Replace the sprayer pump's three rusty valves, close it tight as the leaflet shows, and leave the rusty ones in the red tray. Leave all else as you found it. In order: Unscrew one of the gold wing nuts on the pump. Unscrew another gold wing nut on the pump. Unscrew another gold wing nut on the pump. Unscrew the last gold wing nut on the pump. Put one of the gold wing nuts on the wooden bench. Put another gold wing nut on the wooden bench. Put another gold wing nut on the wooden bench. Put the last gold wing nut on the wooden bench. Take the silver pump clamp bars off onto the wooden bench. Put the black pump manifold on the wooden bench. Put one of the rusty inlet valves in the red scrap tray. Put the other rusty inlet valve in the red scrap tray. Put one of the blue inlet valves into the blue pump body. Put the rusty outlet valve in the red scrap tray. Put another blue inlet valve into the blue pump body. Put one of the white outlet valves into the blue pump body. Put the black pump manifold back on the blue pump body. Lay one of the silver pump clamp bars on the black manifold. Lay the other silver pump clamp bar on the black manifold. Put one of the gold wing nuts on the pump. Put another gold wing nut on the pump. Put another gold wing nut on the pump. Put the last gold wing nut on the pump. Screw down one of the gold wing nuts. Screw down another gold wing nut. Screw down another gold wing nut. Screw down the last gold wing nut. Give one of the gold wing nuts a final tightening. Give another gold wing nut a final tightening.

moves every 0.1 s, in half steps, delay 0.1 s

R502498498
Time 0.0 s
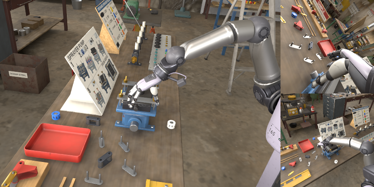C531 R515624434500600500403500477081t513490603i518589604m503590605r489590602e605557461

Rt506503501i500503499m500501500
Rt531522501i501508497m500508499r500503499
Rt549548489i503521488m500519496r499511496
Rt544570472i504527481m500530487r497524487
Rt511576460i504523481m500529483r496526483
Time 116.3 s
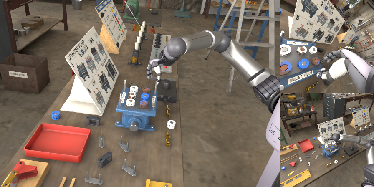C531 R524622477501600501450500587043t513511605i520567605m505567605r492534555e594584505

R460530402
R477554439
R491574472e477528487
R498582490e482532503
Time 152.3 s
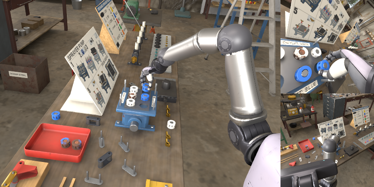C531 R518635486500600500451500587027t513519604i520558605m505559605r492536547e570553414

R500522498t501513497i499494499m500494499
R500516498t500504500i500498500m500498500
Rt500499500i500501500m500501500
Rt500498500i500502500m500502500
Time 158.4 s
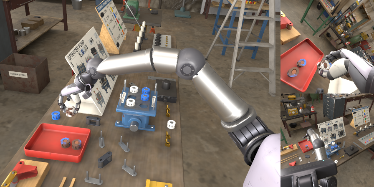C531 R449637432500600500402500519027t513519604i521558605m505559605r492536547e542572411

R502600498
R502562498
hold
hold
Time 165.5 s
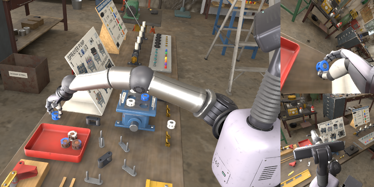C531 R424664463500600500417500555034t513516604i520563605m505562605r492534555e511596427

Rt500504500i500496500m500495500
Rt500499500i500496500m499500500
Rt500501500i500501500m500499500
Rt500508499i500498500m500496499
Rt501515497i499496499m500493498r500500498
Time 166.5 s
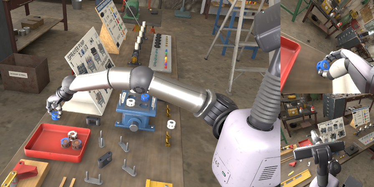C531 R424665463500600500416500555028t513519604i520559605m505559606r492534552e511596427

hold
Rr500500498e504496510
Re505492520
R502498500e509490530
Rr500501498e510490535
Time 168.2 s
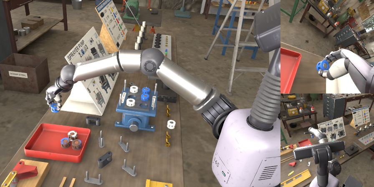C531 R427649456500600500421500561028t513519604i520559605m505559606r491536547e517583435

R556430412502528500500t501514497i500494498m499492497
R560434409502528500500t501516496i500493498m499491497
R562438405500526500500t501517495i499492498m500490496
R567440403500526500500
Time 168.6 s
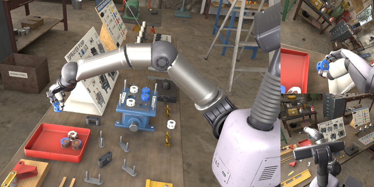C531 R435638443499600500430499572027t513519604i520558605m505559606r491536547e524572423

R567440399500526498500
R567440399500526498500e553464432
R565440399500526498500e553470442
R565442399500526500500e552474448
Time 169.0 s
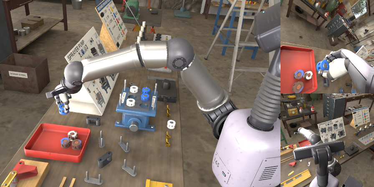C531 R445629427500600500441499581027t513519604i520558605m505559605r491536547e532565410

R554452418500522500500
R536470448
hold
hold
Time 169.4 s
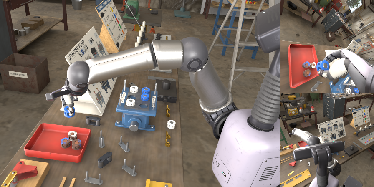C531 R453622416499600501450499587027t513519604i520558605m505559605r491536547e539561403

hold
hold
B497499500
R502498498 B489496500
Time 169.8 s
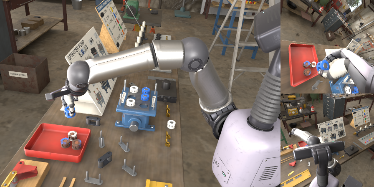C531 R453622415500600500451500587027t513519604i520558605m505559605r491536547e540561403

B478491500
B467487500
B457483500
B449480500
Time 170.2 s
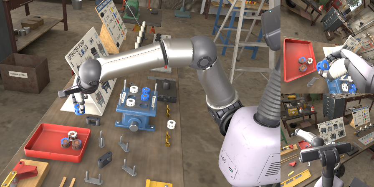C531 R462622421500600500451500587027t513519604i520558605m505559605r491536547e547561408

B443477500
B439476500
B438475500
B438475499
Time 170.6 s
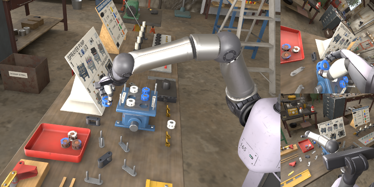C531 R484622437500600500451500587027t513519604i520558605m505559605r491536547e568561422

B440476499
B445478500
B452481500
B460484500
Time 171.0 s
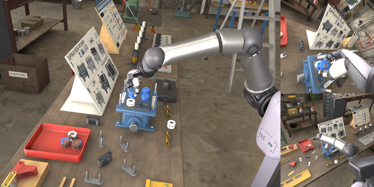C531 R506622452500600500451500587027t513519604i520558605m505559605r491536547e590561438

B469488500
B480492500
B491496500
hold
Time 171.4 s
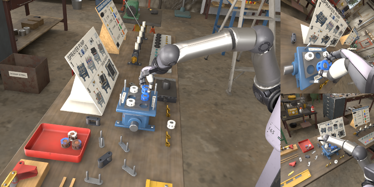C531 R517622460499600500451500587027t513519604i520558605m505559605r491536547e602561446

hold
hold
hold
hold
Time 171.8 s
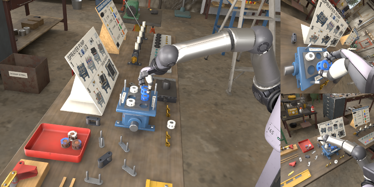C531 R516622459500600500451500587027t513519604i520558605m505559605r491536547e602561447

hold
hold
R500516498
R500530496
R500532496
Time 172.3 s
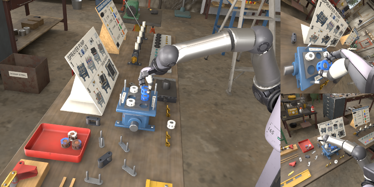C531 R516623459500600500451500587027t513519604i520558605m505559605r491536547e602561446

R500522498
R502512498
hold
hold
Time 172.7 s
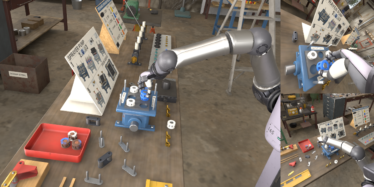C531 R516627459500600500451500587027t513519604i520558605m505559605r491536547e601562446

hold
hold
R502514500
R502530500
R502544500
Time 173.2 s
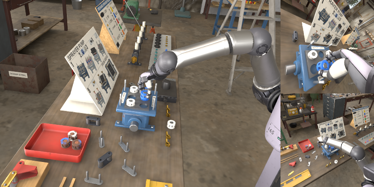C531 R516628459500600500451500587027t513519604i520558605m505559605r491536547e601563445

R502546500
R504542500
R502534500
R502528500
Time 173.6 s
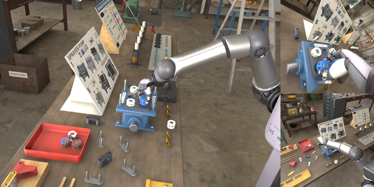C531 R516635459500600500451500587027t513519604i520558605m505559605r491536547e599564444

R502524500t501513498i500494499m499493498
R502518498t500504499i500498499m500498499
R502510498t500499500i500501500m500501500
R502504498t500498500i500503500m501502500
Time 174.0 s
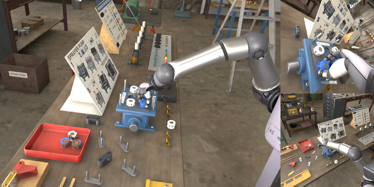C531 R516639459500600500451500587029t513518604i520559605m505559605r491536547e598566443

Rt500497500i500504500m500503500
Rt500496500i500504500m500504500
Rt500495500i500505500m500506500r500499504
Rt500497500
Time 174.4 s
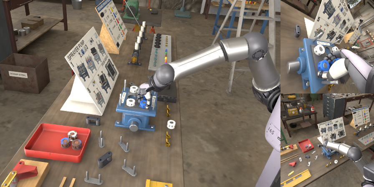C531 R516640459500600500451500587036t513514604i520563605m505563605r491536547e598566443

Rm500504500r500499504
R502492498r500499504
R502460498m500501500r501499504
R502428498e517478523
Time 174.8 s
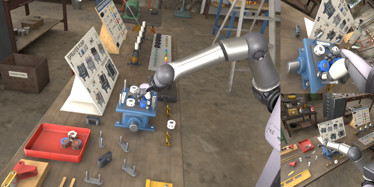C531 R516639459500600500451500587042t513512604i520566605m505567605r491535553e598566443

R502430500r500499502e512474547
Rm500499500e499478566
Rr500500501e488486582
Re482496589
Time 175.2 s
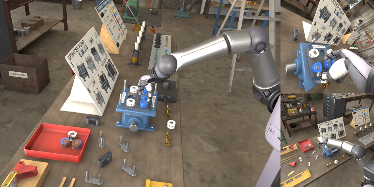C531 R516630459500600500451500587042t513512604i520566605m505567605r491533555e600562448

R500496498e478504593
Re474512595
Re472520593
Re470530593
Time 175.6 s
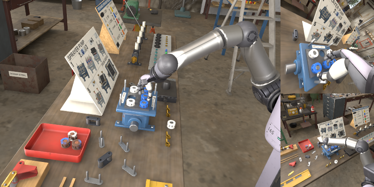C531 R516630459500600500451500587042t513512604i520566605m505566605r492534556e597562462

Re468538589
Re466548585
Ri500501500m500501500e466554579
R508480500t500499500i500502500e479542563
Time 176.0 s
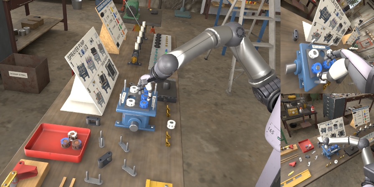C531 R516630459500600500451500587042t513512604i520566605m505566605r492534556e592567476

R520454501e500516546
R548444502500502500500
R582454504
R612472507500504500500
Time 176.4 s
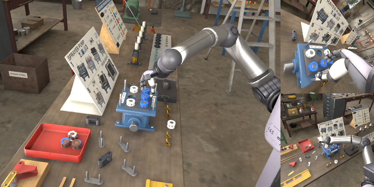C531 R520625460500600500451500587044t513511604i520568605m505567605r492534556e591571485

R630488510e565474565
R630502508498504498500e561484563
R620516506500504498500e551492556
R592544504500504498500
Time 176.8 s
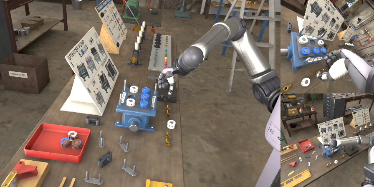C531 R538623461499600500453500588044t513511604i520568605m505567605r492534556e600567494

R560574503
R532600501
R514616499e466526498
R506620498e456532492
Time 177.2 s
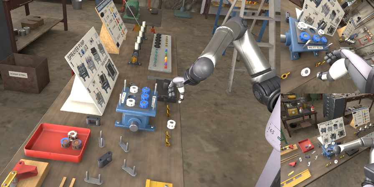C531 R548634462500600500454500589044t513511604i520568605m505567605r492534556e603568499

R504618498e455534488
R502596498e463528488
R502564498
R502532498
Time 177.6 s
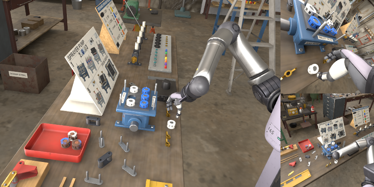C531 R548651462500600500454500589044t513511604i520568605m505567605r492534556e596572497

R502514498
R502504498
hold
hold
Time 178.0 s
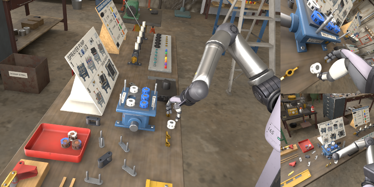C531 R548654462500600500454500589044t513511604i520568605m505567605r492534556e595574496

hold
R500502498
R500520500
R500540500
R500554500
R502556500t500504500i500496500m500496500
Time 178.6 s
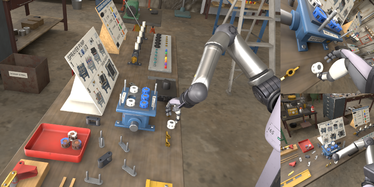C531 R548658462500600500454500589044t513511604i520568605m505567605r492534556e594574496

R502542500t500505500i500495500m500495500
R502526500t500505500m500495500
Rt500504500i500495500m500495500
Rt500504500i500495500m500495500
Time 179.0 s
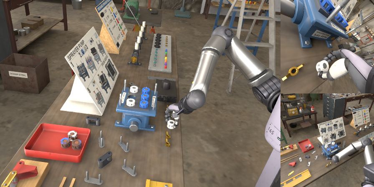C531 R548664462500600500454500589035t513516604i520563605m505562605r492534556e591576494

Rt500504500m500495500
Rt500499500i500496500m500499500
Rt500501500i499500500m500499500
Rt500507499i499498500m500496499r500500499
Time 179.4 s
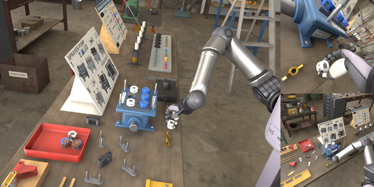C531 R548665462500600500454500589031t513516605i520559605m505560606r492534556e590577493

Rt501515497i499495499m500493498r500500497
Rt501519495i499492498m500491497
Rt501517496
Rt501517496i499491498m499490497r500500498
Rr500500498
